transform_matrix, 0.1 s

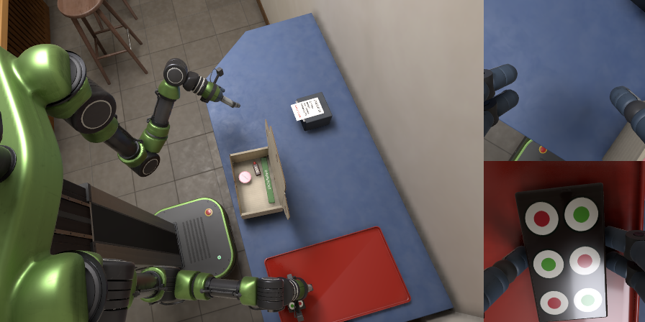R 462 -367 23, -1 -17 -98, -100 0 1, 56, tips 0 -35 145, 12 37 146, -12 40 146. L 439 347 189, 48 14 -87, 49 -86 13, 76, tips 0 47 145, 12 -46 147, -12 -46 147. Base. Camera 411 -268 1137, 1 35 -93, 96 -26 -9
right matrix: -0.002 -1.000 -0.006 0.462 -0.985 0.003 -0.173 -0.367 0.173 0.006 -0.985 0.023; gripper: 0.056; thumb: 0.000 -0.035 0.145; index: 0.012 0.037 0.146; middle: -0.012 0.040 0.146
left matrix: 0.729 0.487 0.480 0.439 0.485 -0.863 0.139 0.347 0.482 0.131 -0.866 0.189; gripper: 0.076; thumb: 0.000 0.047 0.145; index: 0.012 -0.046 0.147; middle: -0.012 -0.046 0.147
base: 0.000 0.000 0.000

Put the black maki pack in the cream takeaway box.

right matrix: -0.005 -1.000 0.000 0.462 -0.985 0.005 -0.173 -0.367 0.173 0.000 -0.985 0.022; gripper: 0.039; thumb: 0.000 -0.025 0.143; index: 0.012 0.028 0.145; middle: -0.012 0.031 0.146
left matrix: 0.729 0.487 0.481 0.439 0.485 -0.863 0.139 0.347 0.483 0.132 -0.865 0.189
